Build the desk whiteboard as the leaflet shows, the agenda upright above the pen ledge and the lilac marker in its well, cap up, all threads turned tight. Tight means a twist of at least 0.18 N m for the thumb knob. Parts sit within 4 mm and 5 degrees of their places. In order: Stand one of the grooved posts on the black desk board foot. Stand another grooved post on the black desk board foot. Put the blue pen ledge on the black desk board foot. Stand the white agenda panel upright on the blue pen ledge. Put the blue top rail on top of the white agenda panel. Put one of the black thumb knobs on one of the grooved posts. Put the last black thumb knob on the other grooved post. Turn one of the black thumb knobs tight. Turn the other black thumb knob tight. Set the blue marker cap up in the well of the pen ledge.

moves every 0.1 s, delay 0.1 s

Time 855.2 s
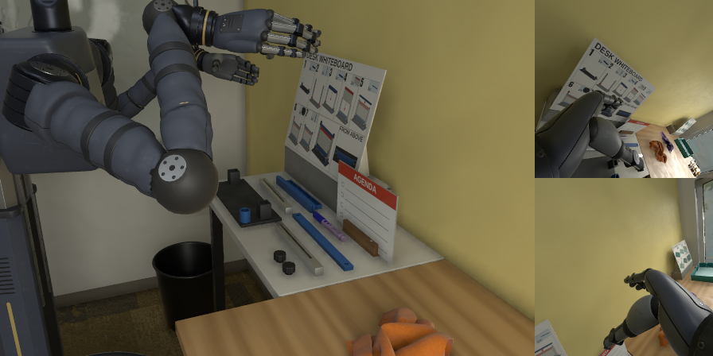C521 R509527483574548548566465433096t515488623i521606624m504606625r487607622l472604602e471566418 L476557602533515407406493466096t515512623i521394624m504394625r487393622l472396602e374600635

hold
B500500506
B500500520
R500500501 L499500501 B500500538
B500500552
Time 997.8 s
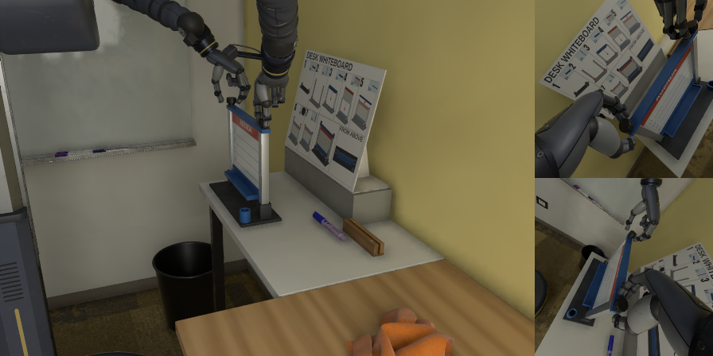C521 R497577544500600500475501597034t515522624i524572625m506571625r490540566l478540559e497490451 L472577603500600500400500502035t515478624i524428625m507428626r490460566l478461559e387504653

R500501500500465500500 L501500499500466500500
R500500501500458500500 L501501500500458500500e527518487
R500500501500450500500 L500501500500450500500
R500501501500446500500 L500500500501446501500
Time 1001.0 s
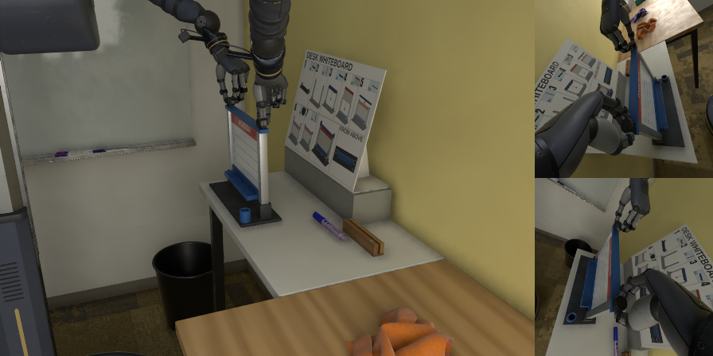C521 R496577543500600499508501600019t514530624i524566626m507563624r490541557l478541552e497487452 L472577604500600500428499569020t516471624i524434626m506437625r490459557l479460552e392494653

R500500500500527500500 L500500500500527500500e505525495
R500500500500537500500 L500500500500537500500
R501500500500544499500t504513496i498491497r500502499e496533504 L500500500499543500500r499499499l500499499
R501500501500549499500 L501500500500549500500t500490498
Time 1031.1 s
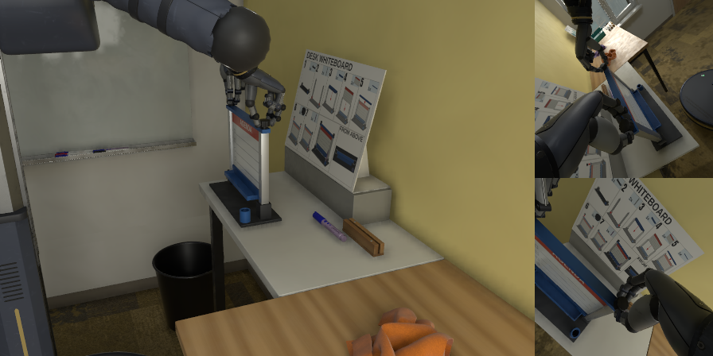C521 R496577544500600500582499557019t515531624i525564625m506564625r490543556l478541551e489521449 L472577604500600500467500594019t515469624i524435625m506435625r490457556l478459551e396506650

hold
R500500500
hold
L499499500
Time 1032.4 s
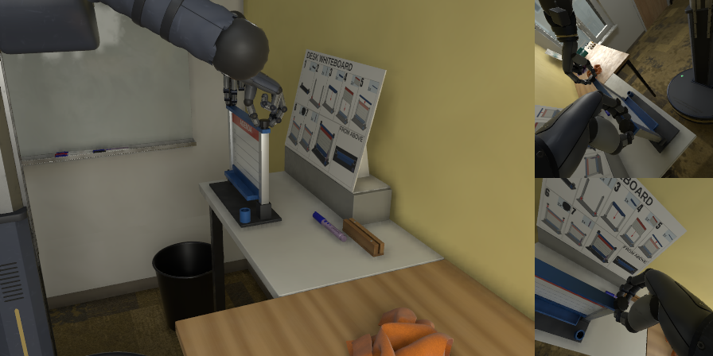C521 R496578544500600500597500526018t515531624i525564625m506564624r490543556l478541551e488526457 L472577604500600500494500600019t515470624i524436625m505435625r490457556l478458551e402507648

Lt500478492i498511496m500510496
Lt501475491i497513496m500511495
Lt501473489i497514495m500513494
R500500500500502500500 L500499500500504500500
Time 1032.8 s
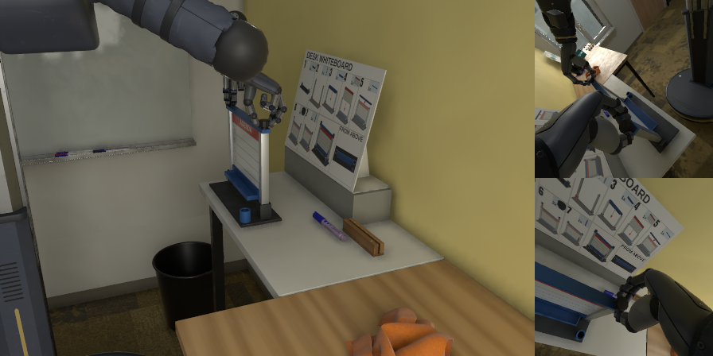C521 R496577544500600500597500525019t515531624i525564625m506564624r490543556l478541551e488526457 L472577603500600500494500600019t515470624i524436625m505435625r490457556l478458551e402507648

R500500500500512500500 L500499500500520500500
R500500500500520500500 L500500500500533500500t501476491i498513496m500511496
R501500500500515500500 L501499499500525501500t501477492i499512496m501510496
Lt501476491i499513496m501511496
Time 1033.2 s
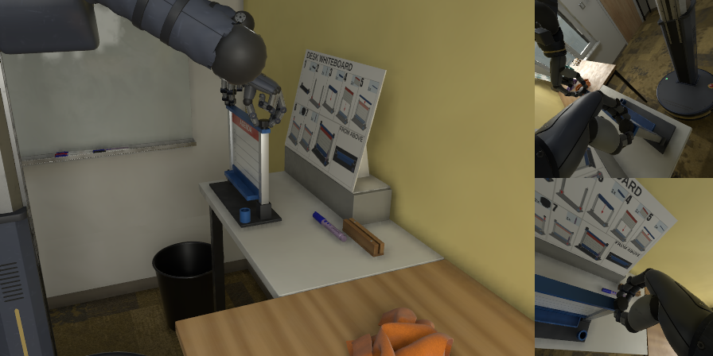C521 R496578544500600501600500506019t515531624i525564625m506564624r490543556l478541551e487530463 L472577603500600500525500597019t515470624i523436625m505436625r490457556l478458551e410508643

Lt501473489i498514495m500512495
hold
Rt505527489i497484494
L500500500
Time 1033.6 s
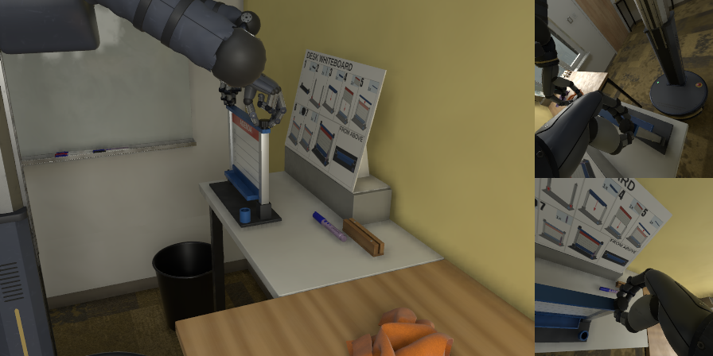C521 R496577544500600500600500504019t515531624i525564625m506564624r490543556l478541551e487530463 L472577603499600500528500596019t515469624i524436625m506435625r490457556l478458551e410508643

R500501500500511500500 L500500500500511500500
R500500500500529500500e495512527 L500500499500529500500e523497486
R500500500499531500500 L500499500500531500500
R501500500499517500500 L500499500500517500500
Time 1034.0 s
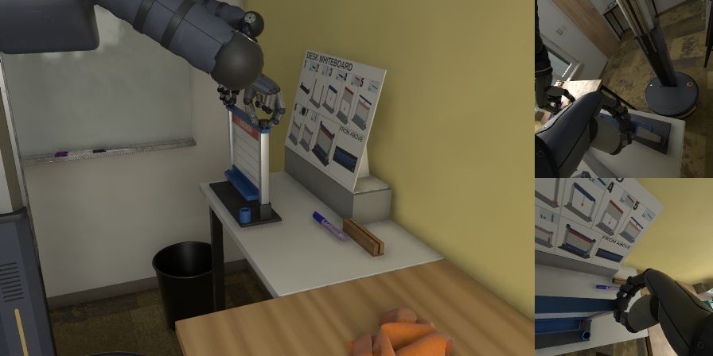C521 R496577544500600501599500484019t515530624i525564625m506564624r490543556l478541551e486532468 L472577603500600500547500588019t515469624i524436625m506435625r490457556l478458551e415508640

R500500500
hold
hold
hold
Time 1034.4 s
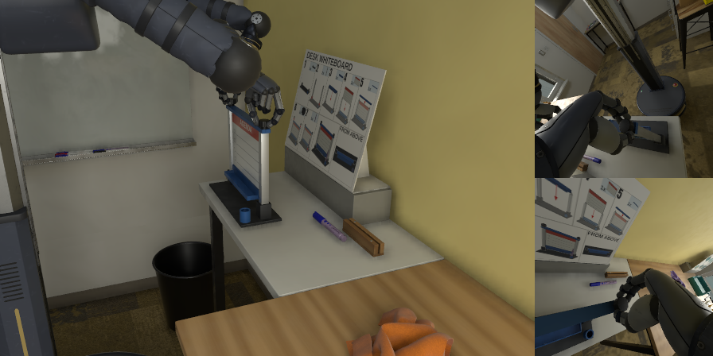C521 R496578544500600500595500470019t515530624i525564625m506564624r490543556l478541551e485534472 L472577603500600500559500580019t516469624i524436625m505436625r490457556l478458551e418508639

R500501501501510500500e507489509
R500500500501519500500e516473518
R501500500500515500500e513477515
hold
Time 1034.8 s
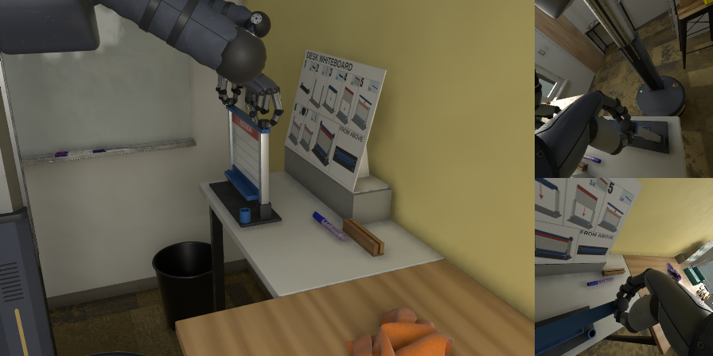C521 R496578544500600501590500457018t515530624i525564625m506564624r490543556l478541551e488529476 L472577603500600500559500581019t516469624i524436625m505436624r490457556l478458551e418508639

R500500499
Lt499473489
hold
Rt505522492i497489496m500491496 Lt499479493i498511497m500509497
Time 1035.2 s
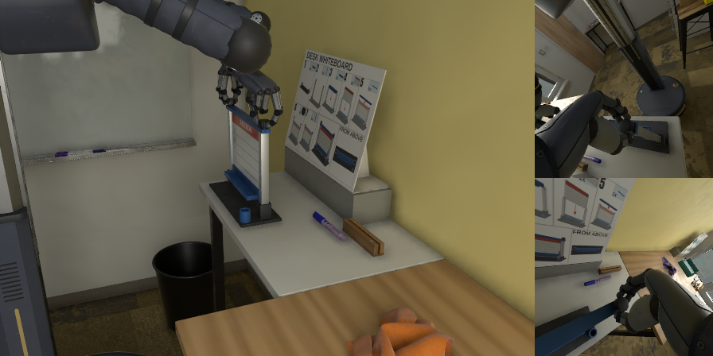C521 R496578544500600500588500453019t515530624i525563625m506564624r490543556l478541551e489526477 L472577603500600500559500581019t516469624i524436625m505436624r490457556l478458551e418508639

Rt501508498i499496499m500497499e502496501 L500499500t499493498i499504499m500503499
R500499500t500499500i500501500m500501500 L500499500500500500500t500501500i500499500m500499500
R500499500500498500500t500498500i501502500m500502500 L500499500500498500500t500502500i500498500m500498500
R500499500500493500500t500498500i500503500m500503500e504493496 L500499500500494500500t500503500i500497500m500497500
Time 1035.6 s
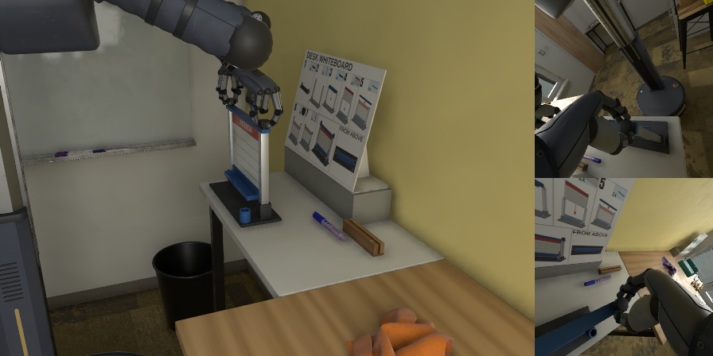C521 R496577544500600500588500452021t514528624i524564625m506565625r490543556l478541551e490525478 L472577603500600500559500581021t516471624i523435625m505435625r490457556l478458551e418508639

R500500499500476500500t500497500i500504500m500504500 L499499500500478500500t500503500i500496500m500496500
R499500499500459500500t501494500i500505500m500505500r500498504l500500503 L499500500500461500500t500506500i500496500m500494500r500502503l501502503e469498520
R499499499500451500500i500504500l500499503 L498500500500454500500m501497500r500501503l501503505
R499499499500449500500t501497500i499502500r500498507l501498506e506474457 L499499499500452500500t499503500i500498500m501498500r500502506l500501503
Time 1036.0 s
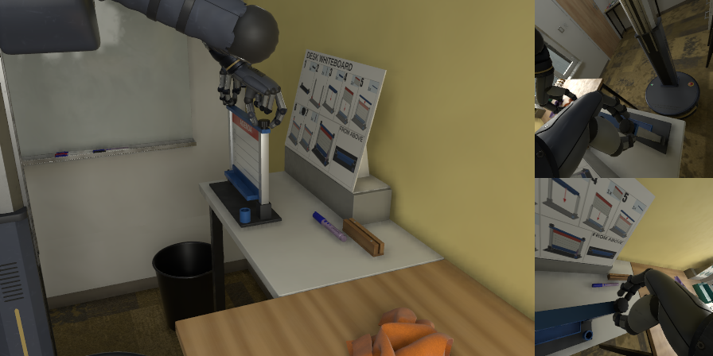C521 R496578544500600500600500495032t515523624i525570625m506570625r490542558l478541553e493518466 L472577604499600500522500598032t516476624i524430625m505429625r490458558l478459552e407507646

R499499499500448500500r500500504 L499499499500452499500r500501503l501502503
R500499499500449500500r500500502l500500503 L500500500500453499500l501502503
R500500499501455501500t500501500i500501500m500501500r500500502l500500502e499475467 L499500500500458499500r500500502l501501503
R500500500501461501500r500500502 L499500500500463499500
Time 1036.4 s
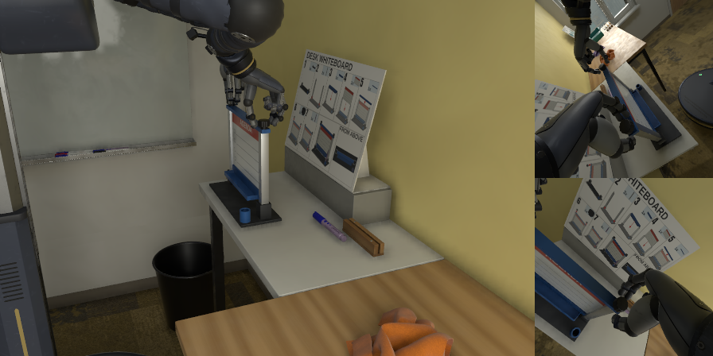C521 R496577543501600499581500558035t515521624i524571625m506571625r490541563l478539558e494510452 L472577604499600501460499592035t515478624i524428625m506428625r490459561l479462556e394506651

R500499500501463500500r500500502 L500500500500466499500r500500502
R500500500501465501500r500500502l501500501 L500500499500468500500r500500502l500500501
R500500500500466501500e506469504 L499500498499469500500r500500502l500500501e485511501
R501499500501470500500 L500499499499472499500e484523498
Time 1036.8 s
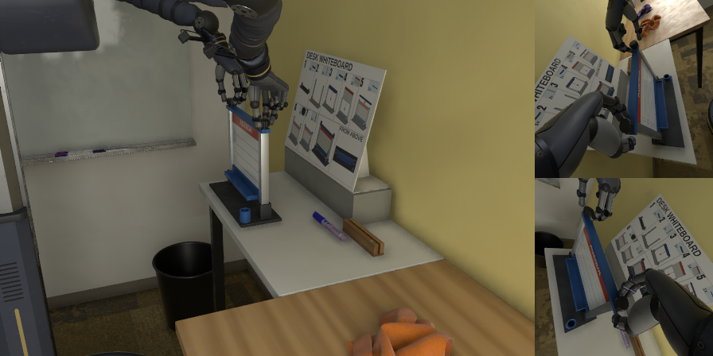C521 R496578543500600499537501593035t515522624i524572625m506572625r490541565l479539559e495499446 L472577603499600501419499559035t515478624i524428625m506428625r490459564l479462558e387502653

R502498501501483500500 L500500501500483499500r500501501l501499501
hold
hold
hold
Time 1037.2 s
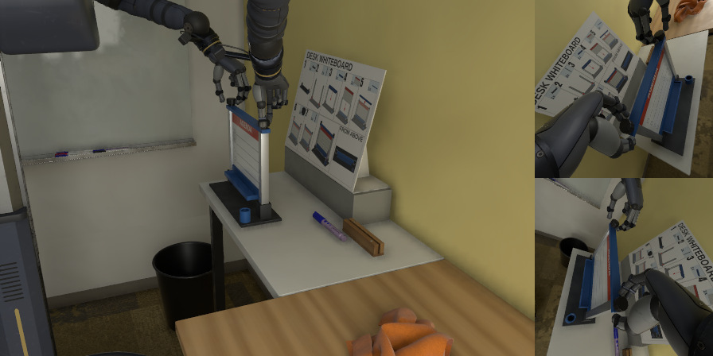C521 R496577544500600500509500600035t515522624i524572625m506572625r490541566l479539560e496490449 L472577603500600500407500535035t515478624i524428625m506428625r490460566l479461559e383508653

hold
hold
Rt500508500i500492500m500492500 Lt500491500i500509500m500509500
Rt500511500i500489500m500489500 Lt500497500i500501500m500501500
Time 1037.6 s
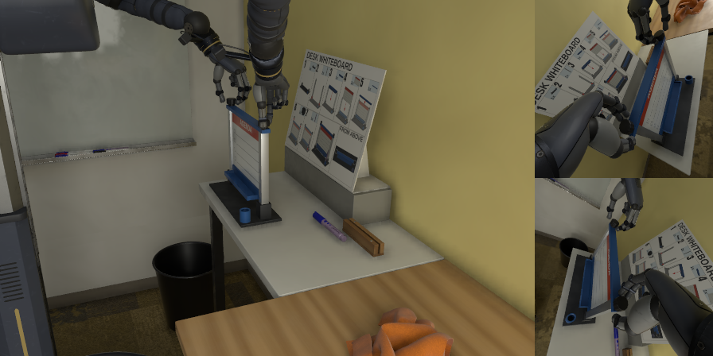C521 R497577543500600500510500600035t515522624i524572625m506572625r490541566l479539560e496490449 L472577603500600500407500536035t515478624i524428625m506428625r490460566l479461560e383508653

Rt500504500i500495500m500496500 Lt501487497i499506498m500506498r500500498l500500498
Rt500506498i499499499m500500499r500500499l500500499 Lt500497500i500501500m500505500r500500501l500501500
Rt502518494i498494497m500495497r500500497l500500497 Lt500503501i500499501m500503501r500500501l500500501
Rt503528489i498487496m500489495 Lt501495499i500502500m500501500r500499500l500500501
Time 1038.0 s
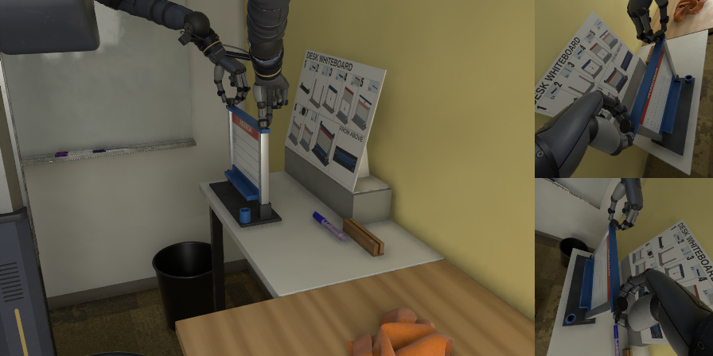C521 R496577543500600500510500600021t515530624i523567625m506566624r490541565l479539558e496491450 L472577603500600500407500536024t515473624i524433625m506434625r490460566l479461559e383508653

Rr500500497l501500497 Lt502481494i499508498m500506497r500500497l500500498
Rt503526490i498484495m500487495r500500497 Lt502479493i499509497m500507496r500500497l501500497
Rl501501498 Lt502485495i499506498m500506497r500500497
Rt503526490r500500497l500500498 Lt502483494i499507498m499507497r500500497l501499497
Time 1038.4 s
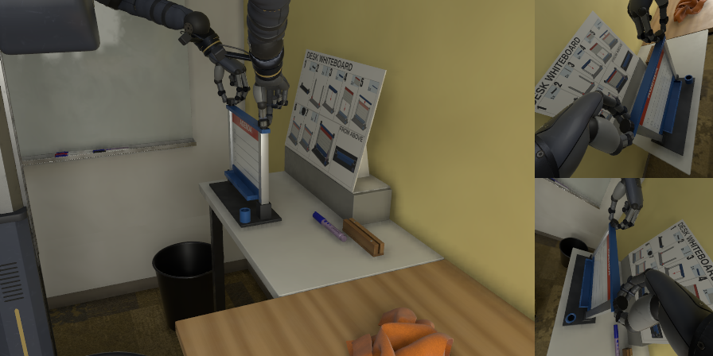C521 R497578543500600500510500600019t515531623i524566625m506564624r490541561l479539556e496491449 L472577603500600500407500536021t515470623i524434625m507434624r490460563l479461557e383508653

R498500500500508500500t502519494i498489497m500493498l500500498 L500500499500508501500t502482494i499508498r500500497
R498500500500521500500t502518494r500501497l500500498e492534485 L500500500500522501500t503480494i499510498m499510497r500500497l500500498
R499501500500529500500t503522493m499491497l500501498e489544485 L500500500500529500500t502479493i499510497r500499497l500500498
R501501500500523500500t506525491i499488497m499489496r500501498 L501500500500521499500t501477492i498512496m500510496l500500498
